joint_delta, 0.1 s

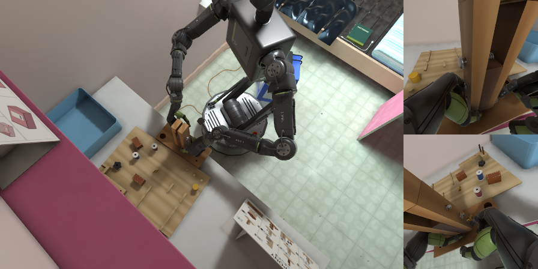R joints 52 10 -68 85 50 -53 92, 470 170 81, -29 78 -56, 91 3 -42, 36, tips 15 11 125, 15 80 125, 6 44 74, -10 41 66, -21 39 59. L joints 42 66 -74 114 11 -43 121, 488 241 36, 30 -51 -80, -87 -49 -1, 29, tips 17 -15 124, 14 -73 124, 7 -45 63, -11 -43 56, -22 -42 51. Torso joints 405. Base. Camera 590 649 1261, -15 -33 -93, -91 41 1

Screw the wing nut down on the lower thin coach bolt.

R501497500494502502496501t500500500i501500500m500500500r500500500l500500500 L485482495487480485513485t502458487i507536486m500500500r500500500l500500500 B500500500
